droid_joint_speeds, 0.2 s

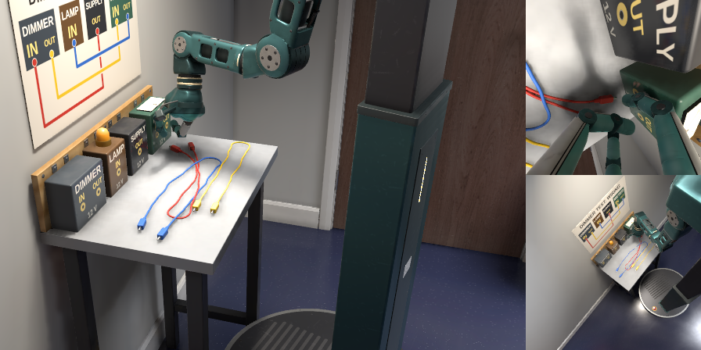R joints 7 7 84 14 -100 25, 461 -26 49, 43 -10 -90, 74 -53 42, 30, tips 0 23 124, 21 12 153, -21 12 152. Torso joints 780. Base. Camera -400 1049 672, 43 -77 -47, -87 -50 3

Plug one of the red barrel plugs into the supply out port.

[-0.01, -0.03, 0.07, -0.10, -0.08, -0.17, 0.80, 0.000, 0.000, 0.000, 0.000, 0.000, 0.000, 0.000, 0.000, 0.000, 0.000, 0.000, 0.000, 0.00]
